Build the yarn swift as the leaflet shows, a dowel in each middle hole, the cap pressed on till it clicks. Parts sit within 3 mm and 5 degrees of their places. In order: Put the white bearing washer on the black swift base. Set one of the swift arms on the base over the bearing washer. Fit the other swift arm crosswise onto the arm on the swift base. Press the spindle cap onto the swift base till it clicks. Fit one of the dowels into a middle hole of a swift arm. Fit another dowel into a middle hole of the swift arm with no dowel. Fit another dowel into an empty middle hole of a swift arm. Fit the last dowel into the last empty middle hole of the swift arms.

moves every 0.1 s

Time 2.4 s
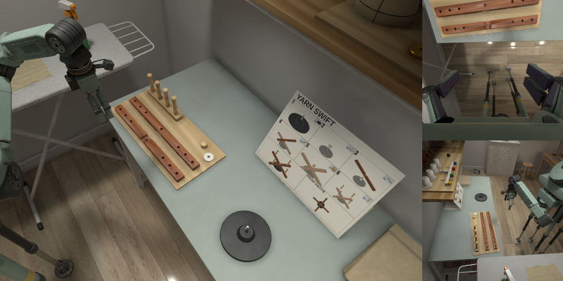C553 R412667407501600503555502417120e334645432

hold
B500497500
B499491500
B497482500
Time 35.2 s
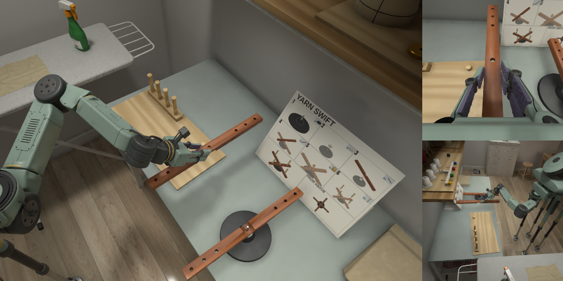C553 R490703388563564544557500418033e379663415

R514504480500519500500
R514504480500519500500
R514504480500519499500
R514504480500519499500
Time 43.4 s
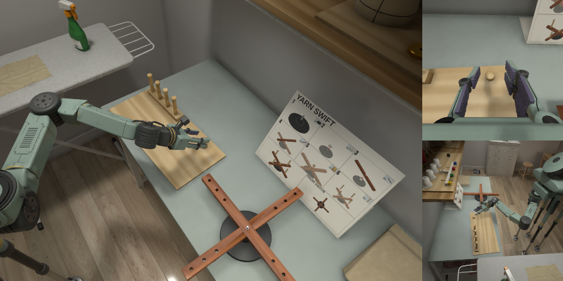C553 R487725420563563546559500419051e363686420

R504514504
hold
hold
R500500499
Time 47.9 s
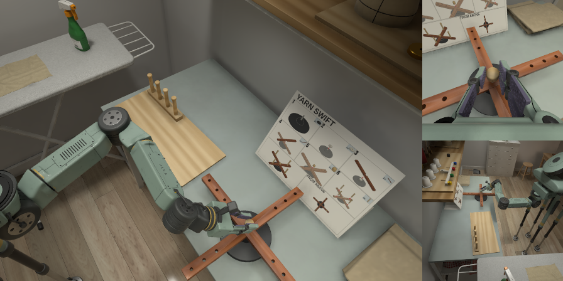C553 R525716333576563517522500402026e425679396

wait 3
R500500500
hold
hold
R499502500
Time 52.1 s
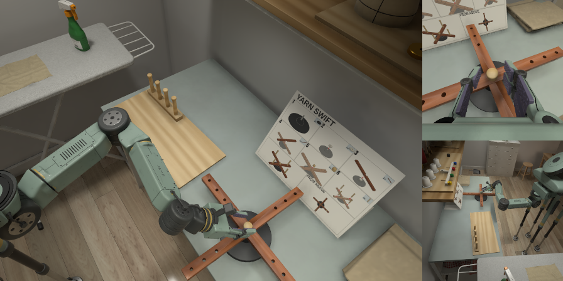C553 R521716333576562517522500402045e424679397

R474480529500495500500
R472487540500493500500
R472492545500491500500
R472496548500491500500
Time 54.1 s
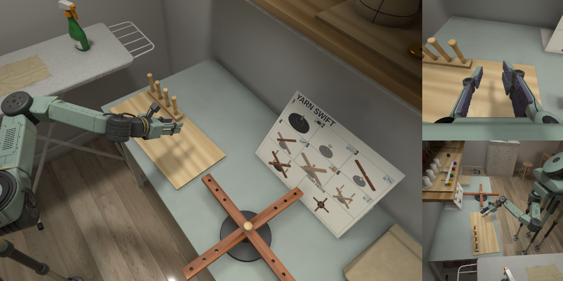C553 R461711428555559559574499432040e341682417

R474507545501492500500e474503492
R479511545501492500500e481505494
R486514542500494500500
R496514535500496500500
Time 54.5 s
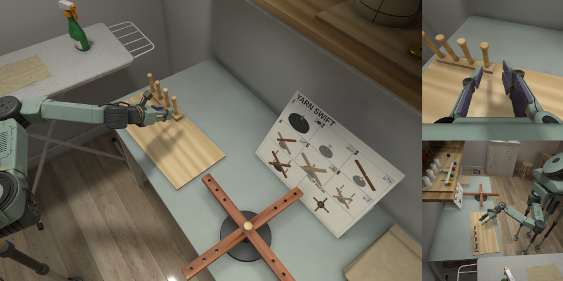C553 R452715447548559565580500440040e333685414

R503515524
R505510512
hold
hold
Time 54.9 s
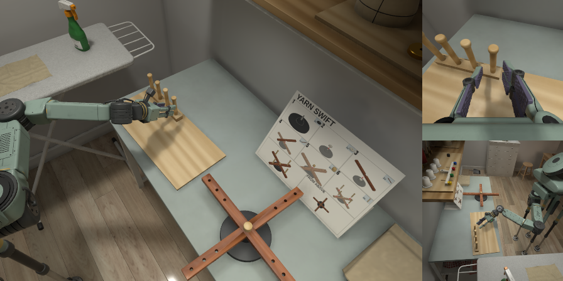C553 R453719454547559565581500441040e334687415

hold
R506506506
R511512513
R514516518500499499500
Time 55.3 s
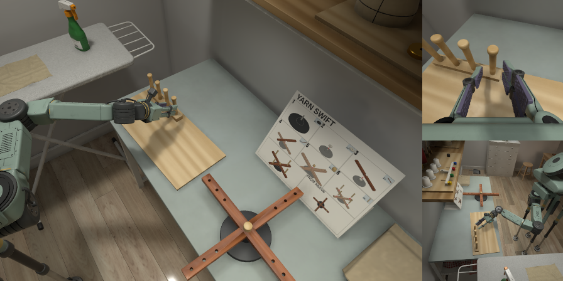C553 R456722457547559565581500442040e336689415

R513515518
R512514516
R509512513
R505506507
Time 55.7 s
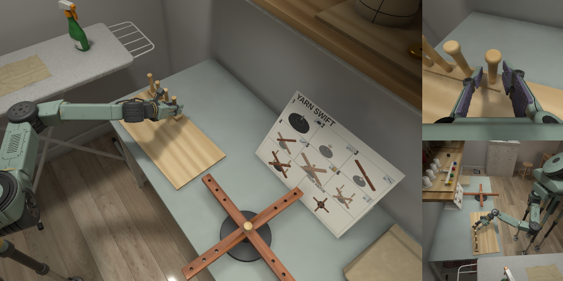C553 R461727464547559566582499442040e342693417

R502502502
hold
R500500500501500500460
hold
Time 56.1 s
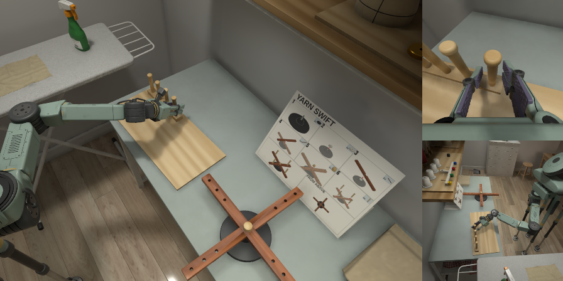C553 R461728464547558566582499442040e342694417

hold
hold
hold
hold
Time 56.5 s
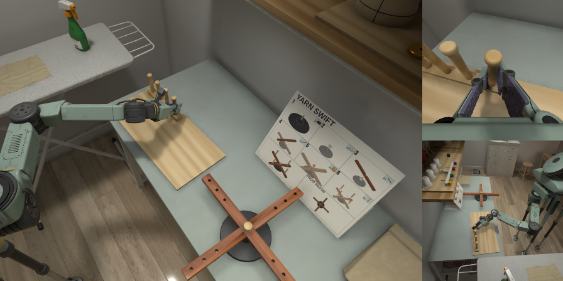C553 R461728464547558566582500442017e342694417

hold
hold
hold
hold
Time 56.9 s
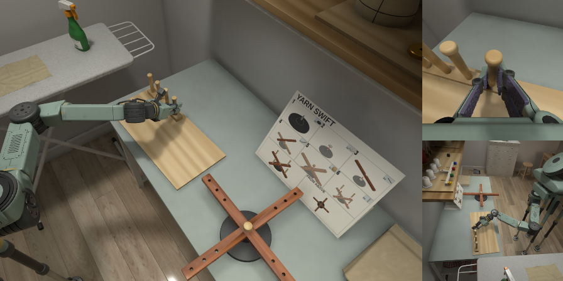C553 R461728464547558566582500442015e342694417

R500485500e500486500
R502470497500501500500
R512465486500504500500
R524472474499508500500
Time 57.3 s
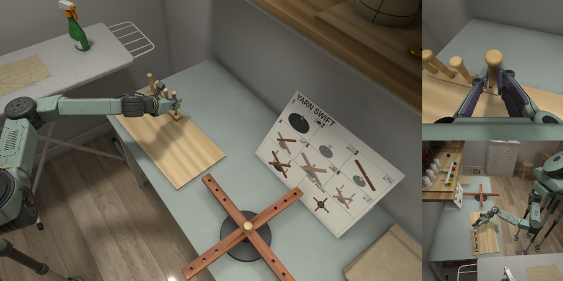C553 R463718462549558565580500440015e343687417

R533479466500511500500
R537484461500513500500
R537489459500513500500e523491503
R539491458500513500500e525491503
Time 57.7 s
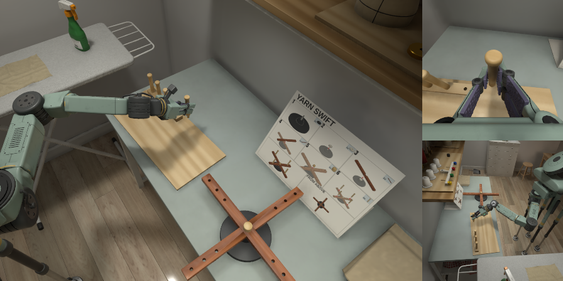C553 R478711446559558556569500427015e352683419

R539492459500513499500e527494502
R539491459499514499500
R538495458499514500500
R538494458500514500500
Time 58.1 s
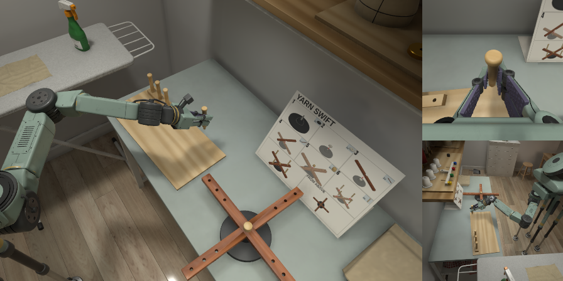C553 R495708428569559542553499415015e364681420

R538494458500513499500
R539494458500513499500e534495497
R538495459500513500500
R537495459500514500500
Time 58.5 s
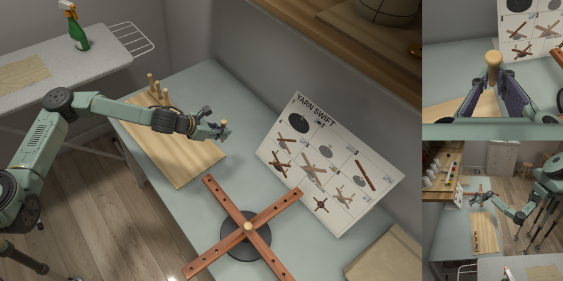C553 R509706413575558531538499408015e378679418

R538495458499514499500
R537495459499513499500
R537495459500513499500
R538495458500513499500
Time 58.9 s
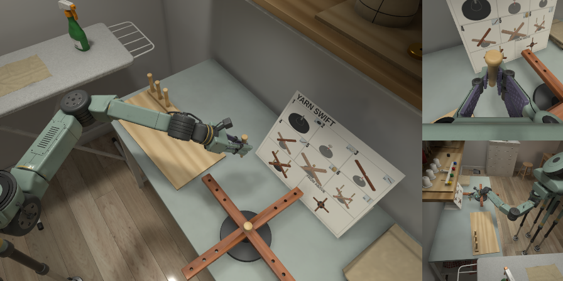C553 R528703392580558512516498401015e394679415

R537496459500513500500
R538497458500513500500e536498483
R538498458500513499500e538497480
R537499459500513499500e535501479
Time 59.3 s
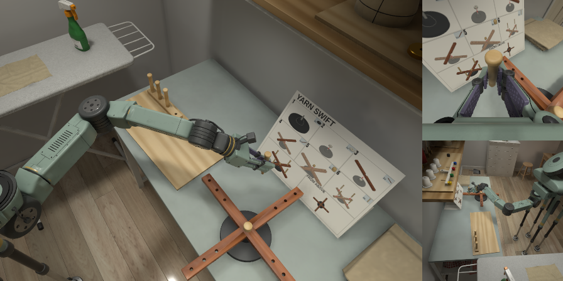C553 R544702375581558497497498400015e410678407

R537501458500513500500e538506475
R534504461500512500500e534509475
R526511471500509499500e524510481
R515519484499505499500e515512489
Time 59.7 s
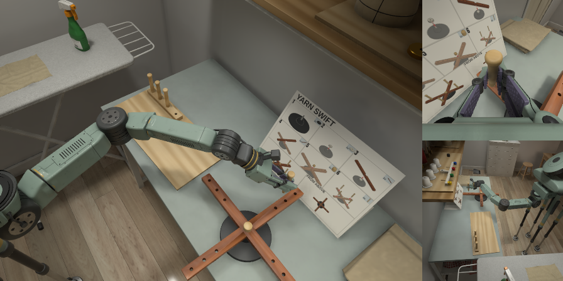C553 R558704358579558483480498402015e424681397

R505520496e503513498
R501516499500501500500
R500510500
hold
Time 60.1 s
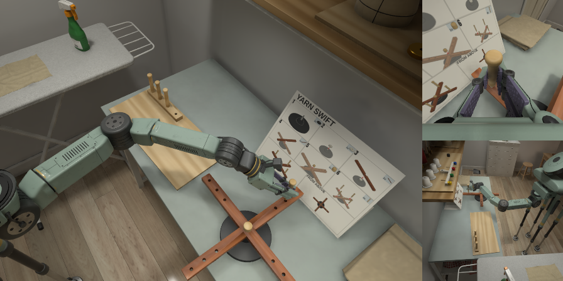C553 R560711357579558481478498403015e425685396

hold
hold
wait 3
R502503500
R504505500
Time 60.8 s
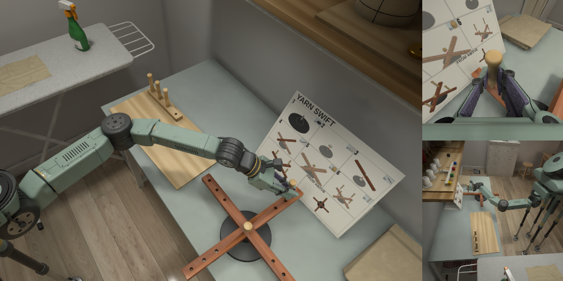C553 R560712357579558481478498402015e426685396

R503506500
R501505500500499500500
R500504500500494500500
R500504500500489500500
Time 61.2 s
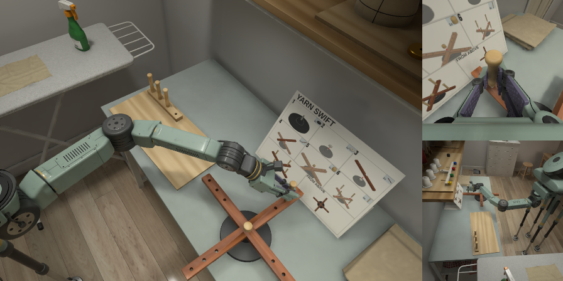C553 R561714357580558485483498401015e426686396

R500504500500487500500
R500504500500488500500
R500502500500493500500
R500500500
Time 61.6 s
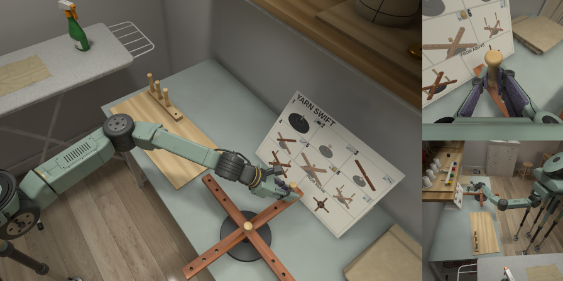C553 R561715357581558496497498400015e427685394

hold
hold
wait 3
R500504500500492500500
R500506500500484500500
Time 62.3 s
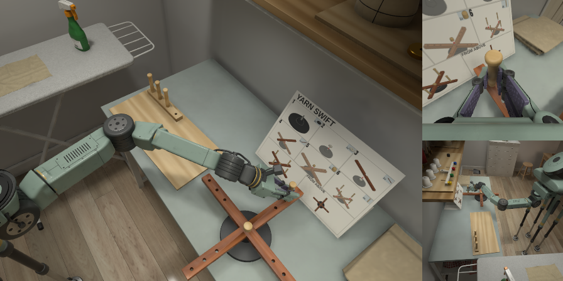C553 R561716357581558500501497400015e428684394

R500507500500481500500
R500506501500481500500
R500506500501482500500
R500505500501481500500
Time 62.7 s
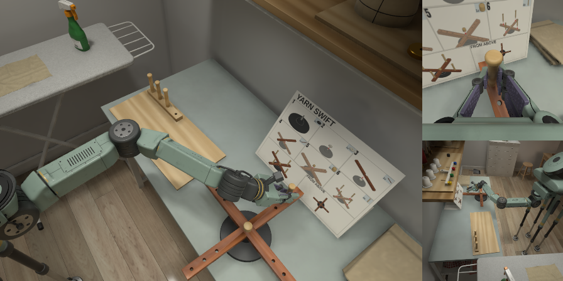C553 R561718357579558521528497404015e433685388

R500503500500481500500
R500501500500481500500
R500499500500482500500
R500499500500484500500
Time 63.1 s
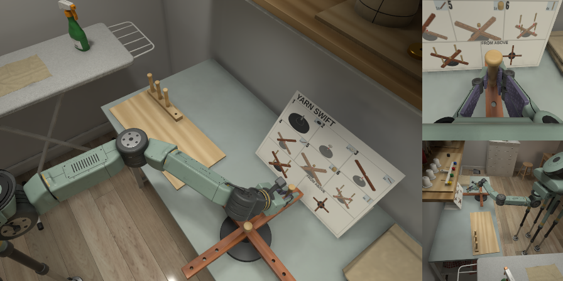C553 R561719357570558542553497415015e441684378

R500499500500490500500
hold
hold
hold
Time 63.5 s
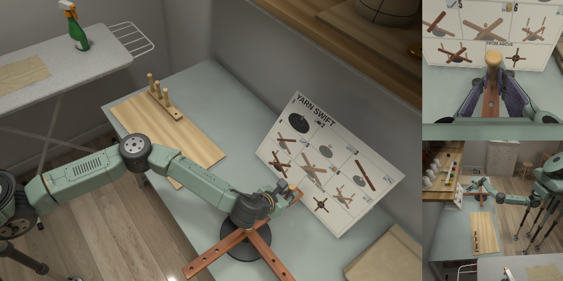C553 R561719357566558548561497421015e443684375

R500500500500500500521
hold
hold
hold
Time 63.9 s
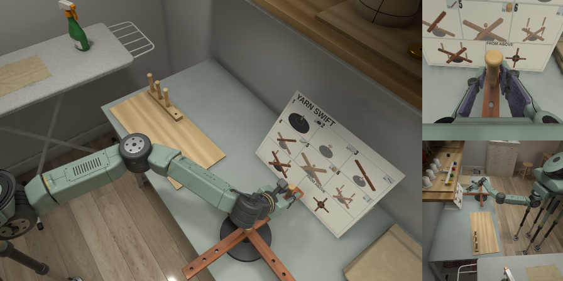C553 R561719357566558548561497421031e443684374

hold
hold
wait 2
R490492493
R479484487500500500504
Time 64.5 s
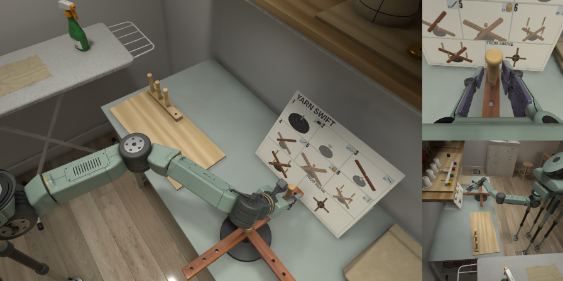C553 R559718356566558548561497421036e442684375

R469482490e489485516
R463488499500499500500e485489522
R461501515500498501500e478496530
R463512529500497501500e473502534
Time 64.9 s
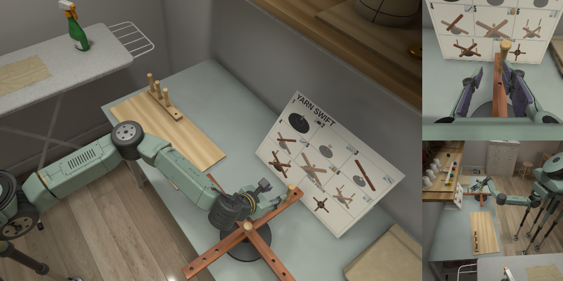C553 R545713356566557549561497421041e436680385

R462517538500496501500e469508536
R461513540500496501500e465505536
R461507540500497501500
R460505541500497501500
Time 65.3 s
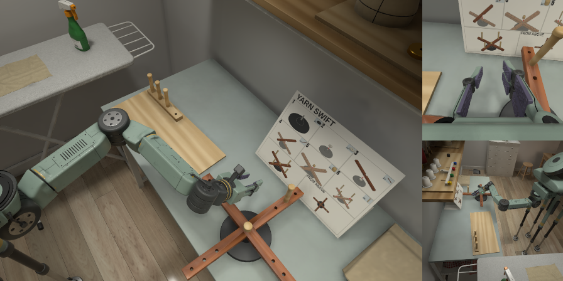C553 R531718369563558551564498423040e422681399

R460502541500496501500
R461500540500496501500
R461498540500497501500
R460496540500497501500
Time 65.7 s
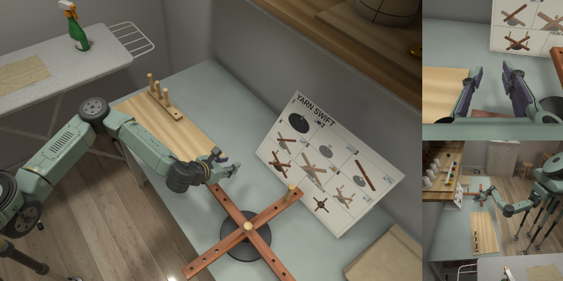C553 R512718389561558554568498427041e403682411

R461495539500497501500
R461494539500496501500e453493515
R462494539500496500500
R461493540500497500500
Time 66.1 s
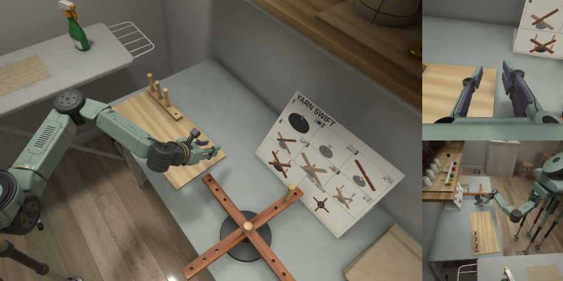C553 R495715405558558557571499430040e382680418

R462493538500497501500
R462494538500497501500
R462494539500497500500e451497500
R461495539500497500500
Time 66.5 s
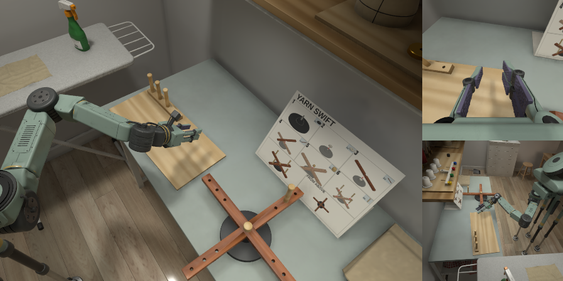C553 R478713422555559559574499433041e361680419

R461495539500497501500
R462497538500497501500
R462498538500497500500
R461499539501497500500e458501488
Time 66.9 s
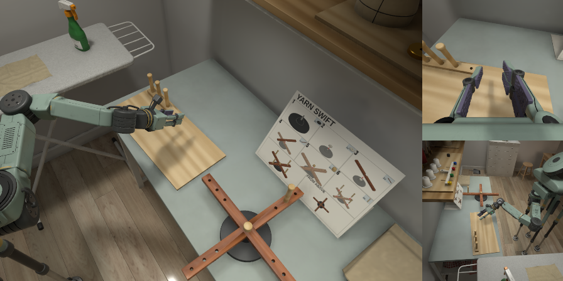C553 R461711438552559562577499436041e340681416

R462502539500497501500e461500487
R462505540500497501500e463502486
R468509538500497500500
R475513539
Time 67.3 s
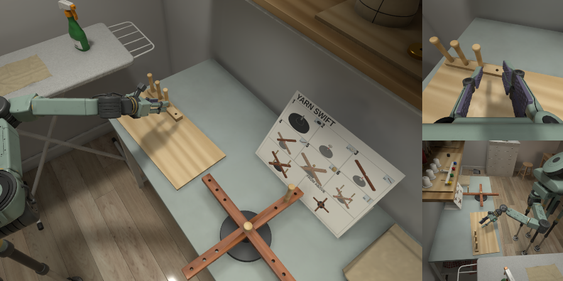C553 R447712453550559564579500439041e325682411

R490516532500498500500
R501516524
R504510512
R502504504
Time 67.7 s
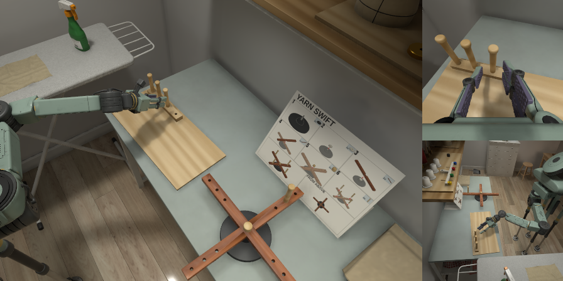C553 R444719466548559565580500440040e325686411

hold
hold
R506506506
R511511513
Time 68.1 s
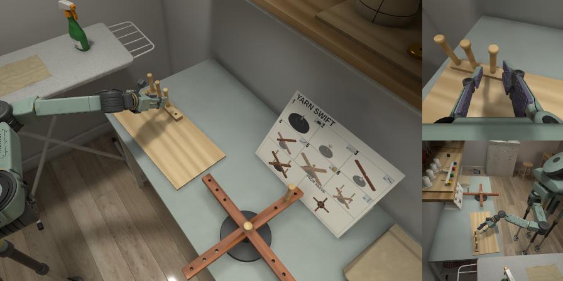C553 R444719466548559565580500440041e326687411

R513516517
R513516518501500500500e515506506
R511514516
R509511512
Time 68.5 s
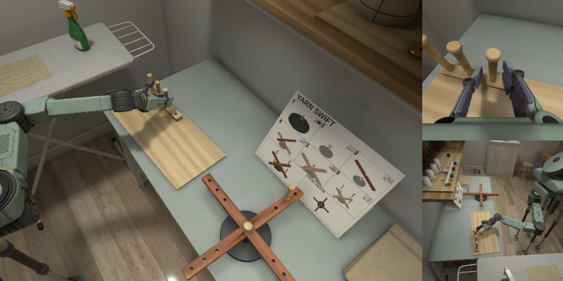C553 R450726474548559565580500440041e332690414

R505507507
hold
hold
R500499500500500500460
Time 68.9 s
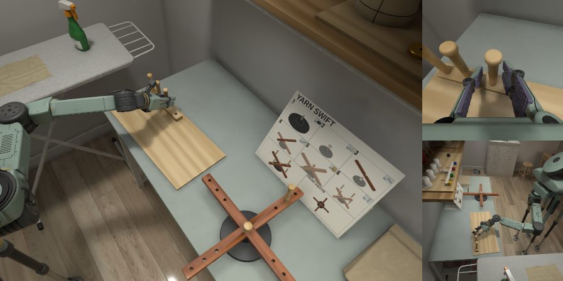C553 R451728476548559565580500440040e334691414

R500500500
hold
hold
hold
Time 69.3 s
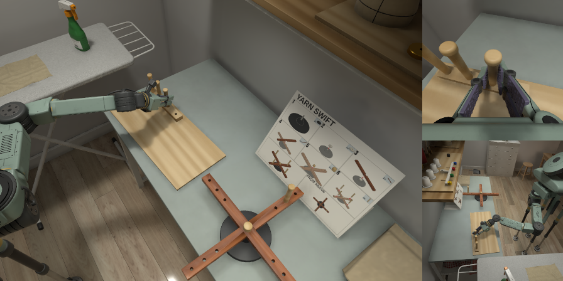C553 R451728476548559565580500440019e334691414

hold
hold
hold
hold
